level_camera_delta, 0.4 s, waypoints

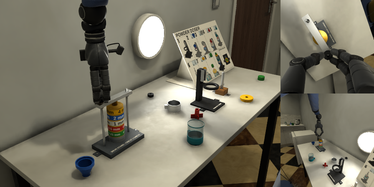R -138 396 878, 0 100 0, 25 0 -97, 16, tips 0 -20 176, 15 19 177, -15 18 177. Base. Camera 604, -1 41 91, 100 2 0

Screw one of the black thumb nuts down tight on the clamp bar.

R502500500499584499485t500516494i500488496m500489496 B500500500
